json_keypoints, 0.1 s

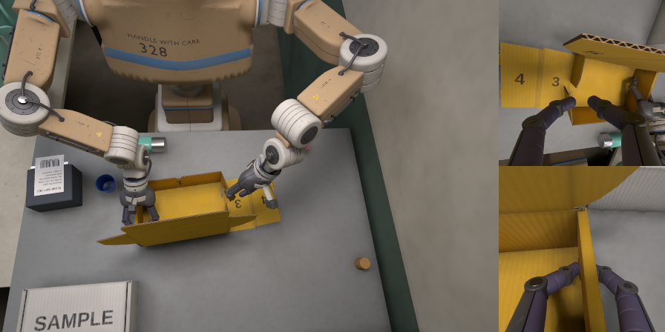R 532 -129 23, 68 -3 -73, -3 -100 1, 2, tips 0 -8 145, 0 11 146. L 478 144 161, 13 -35 -93, 31 -87 38, 15, tips 0 16 146, 0 -16 147. Base. Camera 690 76 960, -34 12 -93, 8 99 10
{"right": {"points": [449.9, -125.9, 111.0, 532.0, -118.2, 23.1, 531.3, -140.6, 23.4], "thumb": [0.0, -7.8, 144.5], "index": [0.0, 11.2, 145.7]}, "left": {"points": [463.4, 186.2, 272.5, 483.9, 128.3, 168.0, 473.0, 159.0, 154.7], "thumb": [0.0, 16.0, 145.5], "index": [0.0, -15.8, 146.5]}, "base": [0.0, 0.0, 0.000]}

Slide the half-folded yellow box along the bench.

{"right": {"points": [450.2, -129.5, 110.4, 532.3, -122.9, 22.5, 531.6, -142.9, 22.6], "thumb": [0.0, 19.9, 126.7], "index": [0.0, -31.5, 113.8]}, "left": {"points": [463.8, 182.3, 273.0, 484.2, 124.4, 168.4, 473.2, 155.5, 155.0], "thumb": [0.0, 16.2, 145.6], "index": [0.0, -15.8, 146.4]}}
